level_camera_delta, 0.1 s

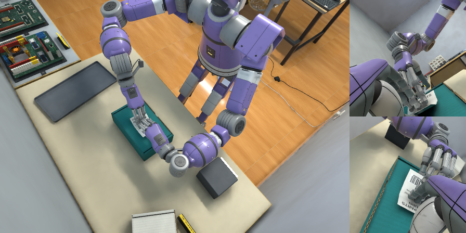R -75 866 516, -3 100 5, 49 5 -87, 96, tips 15 -12 123, 21 106 124, 4 107 125, -13 107 121. L -25 853 422, -47 67 57, 43 74 -52, 32, tips 15 -22 124, 22 -68 125, 4 -69 125, -12 -65 121. Base. Camera 960, 9 87 49, 99 -10 0

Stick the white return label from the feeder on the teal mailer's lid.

R506503493502500500500t500501500i499501500m501505500r500500500 L517496483500500500541t500529497i499482500m500482500r500480501 B500500500
